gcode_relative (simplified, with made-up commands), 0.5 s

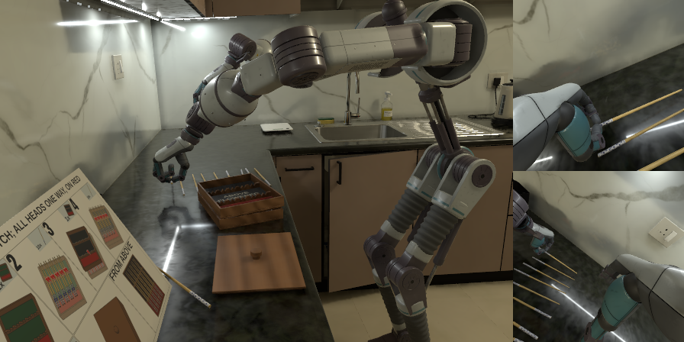R 676 -332 1067, 0 0 -100, 100 0 0, 119, tips 21 -14 152, 30 130 154, 6 130 154. L 867 -49 856, 0 -12 -99, -100 -4 0, 0, tips 25 -48 133, 28 -68 136, 9 -55 81. Base. Camera 814 1361 1284, -16 -95 -28, -98 18 -4

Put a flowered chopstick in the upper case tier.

T2 G91 G1 X-60.2 Y56.5 Z31.1 A-3.0 B5.1 C3.4 S0.0
